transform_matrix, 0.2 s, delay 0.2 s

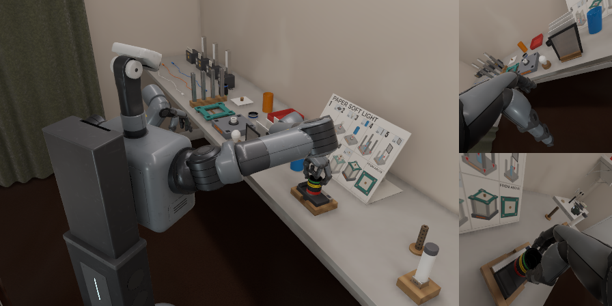R 557 -345 104, 0 0 -100, -6 -100 0, 44, tips 14 16 123, 26 77 124, 6 76 124, -14 43 56. L 457 207 170, 0 0 -100, -100 0 0, 96, tips 17 13 122, 29 -106 123, 6 -107 125, -18 -107 121. Base. Camera -591 -727 902, 72 47 -51, 55 -84 0
right matrix: 0.998 -0.057 0.004 0.557 -0.057 -0.998 0.005 -0.345 0.004 -0.005 -1.000 0.104; gripper: 0.044; thumb: 0.014 0.016 0.123; index: 0.026 0.077 0.124; middle: 0.006 0.076 0.124; ring: -0.014 0.043 0.056
left matrix: 0.000 -1.000 0.000 0.457 -1.000 0.000 0.001 0.207 -0.001 0.000 -1.000 0.170; gripper: 0.096; thumb: 0.017 0.013 0.122; index: 0.029 -0.106 0.123; middle: 0.006 -0.107 0.125; ring: -0.018 -0.107 0.121
base: 0.000 0.000 0.000

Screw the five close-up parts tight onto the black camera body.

right matrix: 0.931 -0.365 -0.002 0.558 -0.365 -0.931 0.003 -0.344 -0.003 -0.002 -1.000 0.104; gripper: 0.029; thumb: 0.018 0.030 0.122; index: 0.026 0.071 0.124; middle: 0.006 0.072 0.123; ring: -0.013 0.043 0.056
left matrix: 0.000 -1.000 -0.001 0.458 -1.000 0.000 0.000 0.207 0.000 0.001 -1.000 0.170
